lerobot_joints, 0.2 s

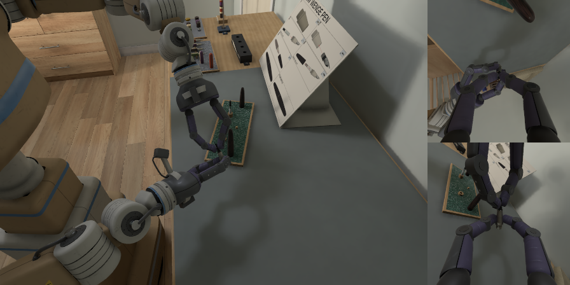R joints 35 17 -35 84 -26 -12 84, 578 -29 113, 66 72 -20, 65 -42 64, 7, tips 0 -11 146, 0 13 146. L joints 90 12 -87 68 -50 -1 -27, 569 -4 140, 37 -56 -74, 93 25 27, 0, tips 0 8 145, 0 -9 146. Torso joints 457. Base. Camera 601 -396 560, -7 69 -72, 100 5 -5
{"right_j1.pos": 34.9, "right_j2.pos": 16.8, "right_j3.pos": -35.4, "right_j4.pos": 83.9, "right_j5.pos": -25.8, "right_j6.pos": -11.8, "right_j7.pos": 83.8, "right_grip.pos": 5, "right_thumb_x.pos": 0.0, "right_thumb_y.pos": -10.5, "right_thumb_z.pos": 145.5, "right_index_x.pos": 0.0, "right_index_y.pos": 12.8, "right_index_z.pos": 145.7, "left_j1.pos": 90.3, "left_j2.pos": 12.5, "left_j3.pos": -86.9, "left_j4.pos": 68.0, "left_j5.pos": -49.8, "left_j6.pos": -1.0, "left_j7.pos": -26.6, "left_grip.pos": 0, "left_thumb_x.pos": 0.0, "left_thumb_y.pos": 8.1, "left_thumb_z.pos": 145.5, "left_index_x.pos": 0.0, "left_index_y.pos": -8.7, "left_index_z.pos": 146.4, "t1.pos": 457.0, "forward.pos": 0.0, "left.pos": 0.0, "turn_left.pos": 0.0}

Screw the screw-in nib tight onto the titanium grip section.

{"right_j1.pos": 34.9, "right_j2.pos": 16.8, "right_j3.pos": -35.4, "right_j4.pos": 83.9, "right_j5.pos": -25.9, "right_j6.pos": -11.8, "right_j7.pos": 83.8, "right_grip.pos": 0, "right_thumb_x.pos": 0.0, "right_thumb_y.pos": 10.0, "right_thumb_z.pos": 134.3, "right_index_x.pos": 0.0, "right_index_y.pos": -16.2, "right_index_z.pos": 129.9, "left_j1.pos": 90.3, "left_j2.pos": 12.2, "left_j3.pos": -87.1, "left_j4.pos": 67.4, "left_j5.pos": -49.6, "left_j6.pos": -0.6, "left_j7.pos": -27.3, "left_grip.pos": 0, "left_thumb_x.pos": 0.0, "left_thumb_y.pos": -1.0, "left_thumb_z.pos": 141.3, "left_index_x.pos": 0.0, "left_index_y.pos": 6.8, "left_index_z.pos": 139.2, "t1.pos": 457.0, "forward.pos": 0.0, "left.pos": 0.0, "turn_left.pos": 0.0}
